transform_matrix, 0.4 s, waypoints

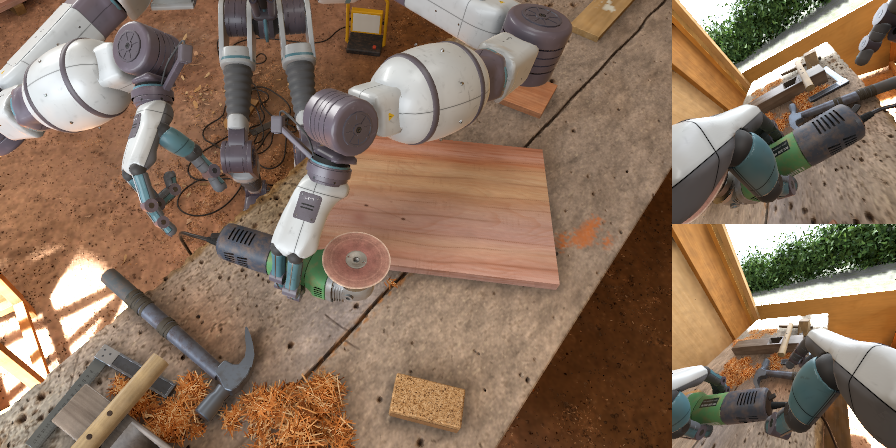R 736 -103 182, 47 53 -71, 75 -66 0, 60, tips 22 3 153, 21 113 154, 8 54 93. L 826 62 116, 0 -1 -100, -90 43 0, 50, tips 21 -25 153, 30 -95 155, 6 -95 155. Camera 1290 72 865, -58 6 -81, 9 100 1
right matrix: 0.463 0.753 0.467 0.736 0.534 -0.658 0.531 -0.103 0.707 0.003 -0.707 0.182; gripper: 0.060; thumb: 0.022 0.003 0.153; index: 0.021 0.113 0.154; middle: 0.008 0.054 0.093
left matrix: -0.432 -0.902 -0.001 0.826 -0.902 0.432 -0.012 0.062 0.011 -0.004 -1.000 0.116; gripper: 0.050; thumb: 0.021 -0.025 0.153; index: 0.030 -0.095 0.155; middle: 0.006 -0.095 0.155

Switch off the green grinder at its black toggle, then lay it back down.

right matrix: 0.462 0.753 0.469 0.737 0.533 -0.658 0.531 -0.102 0.709 0.004 -0.706 0.180
left matrix: -0.387 -0.922 0.001 0.825 -0.922 0.387 -0.011 0.061 0.010 -0.005 -1.000 0.129; gripper: 0.035; thumb: 0.024 -0.056 0.145; index: 0.030 -0.074 0.150; middle: 0.006 -0.085 0.152
